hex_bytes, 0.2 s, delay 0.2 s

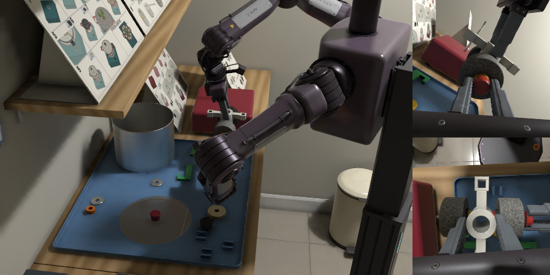R 71 810 1480, 27 96 3, -8 5 -100, 41. L 57 866 1395, 18 -5 98, 82 -54 -18, 25. Base. Camera 1008, 0 52 85, 100 -1 0

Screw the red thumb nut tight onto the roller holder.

800800800800800800B6C8048048037F5803CF5CEC800800800
